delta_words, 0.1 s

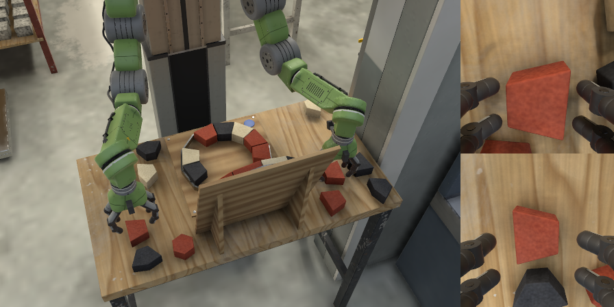R -258 1077 666, 0 100 0, 94 0 34, 69, tips 18 -43 147, 18 42 146, -18 43 146, -18 -43 147. L 307 1127 864, 0 100 0, 98 0 20, 66, tips 18 41 146, 18 -41 146, -18 -40 146, -18 41 146. Base. Camera 1161, 0 77 64, 100 0 0

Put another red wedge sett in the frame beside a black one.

R right 0 open 1t500500500i500500500m500500500r500500500 L right 0 tipaway 0 close 6t500495500i500505500m500505500r500495500 B500500500
